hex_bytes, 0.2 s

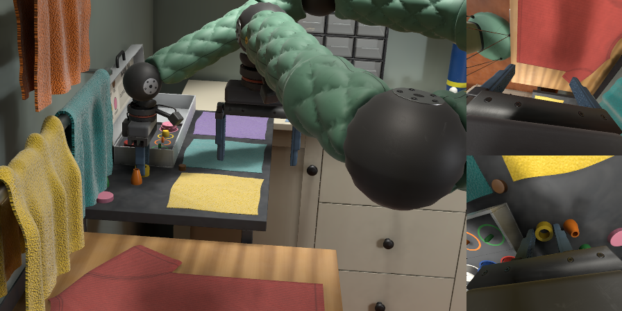R -186 687 1655, 0 100 0, -10 0 -100, 37. L 59 457 1170, 0 100 0, -99 0 10, 110. Base. Camera 708, 2 37 93, 100 -4 0

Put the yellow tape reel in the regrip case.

8017FB7FD7F780E801AFD800800800800800800000800800800
